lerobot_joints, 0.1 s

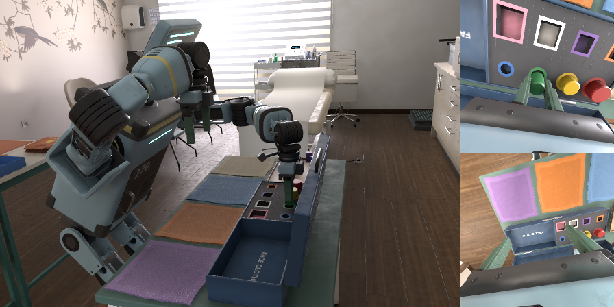R joints 158 42 -89 109 -53 106 -108, 390 -186 367, 0 0 -100, 0 100 0, 110. L joints 124 1 -97 56 -82 87 -126, 605 0 110, 0 1 -100, 0 100 1, 27. Torso joints 377. Base. Camera 796 -1159 654, -30 90 -32, 95 29 -7
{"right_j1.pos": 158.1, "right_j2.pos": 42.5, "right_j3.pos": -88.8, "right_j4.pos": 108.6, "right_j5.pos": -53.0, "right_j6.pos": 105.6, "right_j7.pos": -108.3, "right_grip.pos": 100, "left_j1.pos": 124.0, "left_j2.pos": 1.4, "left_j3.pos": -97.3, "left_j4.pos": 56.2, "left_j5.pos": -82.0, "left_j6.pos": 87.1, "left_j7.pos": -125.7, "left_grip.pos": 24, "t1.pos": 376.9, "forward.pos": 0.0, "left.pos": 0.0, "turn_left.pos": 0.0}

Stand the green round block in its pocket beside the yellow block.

{"right_j1.pos": 158.1, "right_j2.pos": 42.4, "right_j3.pos": -88.8, "right_j4.pos": 108.6, "right_j5.pos": -53.0, "right_j6.pos": 105.6, "right_j7.pos": -108.3, "right_grip.pos": 100, "left_j1.pos": 123.7, "left_j2.pos": 1.6, "left_j3.pos": -97.4, "left_j4.pos": 56.6, "left_j5.pos": -82.2, "left_j6.pos": 86.9, "left_j7.pos": -125.5, "left_grip.pos": 19, "t1.pos": 376.9, "forward.pos": -0.1, "left.pos": 0.2, "turn_left.pos": 0.0}
